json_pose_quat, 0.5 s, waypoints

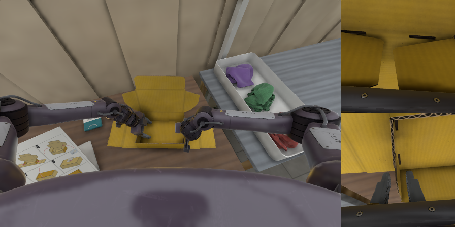R 432 -77 857, 48 0 -88, 1 100 1, 25. L 439 123 800, 3 -47 -88, 100 0 4, 80. Base. Head 0 60. Camera 115 -1 1538, 50 0 -86, 0 -100 0
{"right": {"position": [0.432, -0.077, 0.857], "rotation": [0.249, 0.004, 0.969, 0.003], "gripper": 0.025}, "left": {"position": [0.439, 0.123, 0.800], "rotation": [0.184, 0.691, 0.681, -0.158], "gripper": 0.080}, "base": [0.000, 0.000, 0.000], "head": [0.001, 1.045]}

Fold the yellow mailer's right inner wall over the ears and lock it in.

{"right": {"position": [0.417, -0.170, 0.904], "rotation": [0.107, 0.007, 0.994, 0.010]}, "left": {"position": [0.435, 0.125, 0.781], "rotation": [0.181, 0.685, 0.682, -0.181]}}
